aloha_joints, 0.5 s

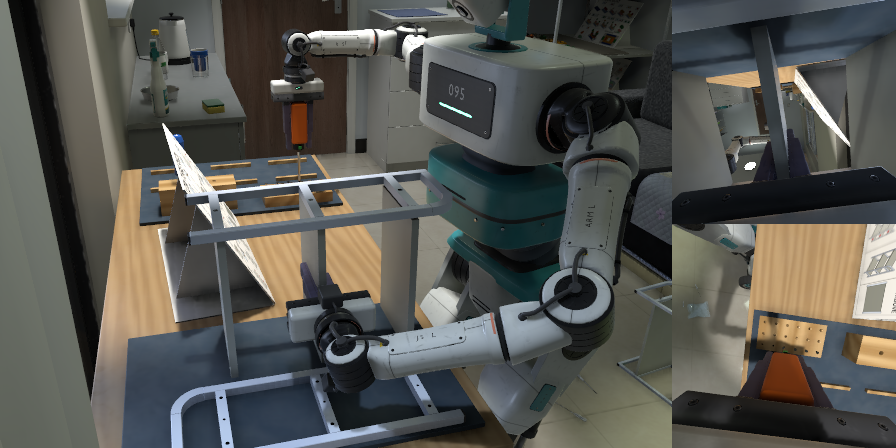R joints 89 116 -86 110 -87 92 -86, 231 -575 152, 0 2 -100, 99 -17 0, 42. L joints 50 41 -72 73 -19 70 -108, 447 43 139, -18 -98 0, 98 -18 -2, 12. Torso joints 330. Base. Camera 795 916 675, -37 -82 -43, -91 41 0
[0.865, 0.714, -1.255, 1.278, -0.337, 1.220, -1.885, 0.09, 1.554, 2.021, -1.507, 1.914, -1.525, 1.612, -1.507, 0.33, 0.330, 0.000, 0.000, 0.000]

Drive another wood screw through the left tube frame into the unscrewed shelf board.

[0.865, 0.722, -1.254, 1.293, -0.341, 1.209, -1.892, 0.00, 1.555, 2.007, -1.377, 1.899, -1.483, 1.739, -1.500, 0.25, 0.330, 0.000, 0.000, 0.000]
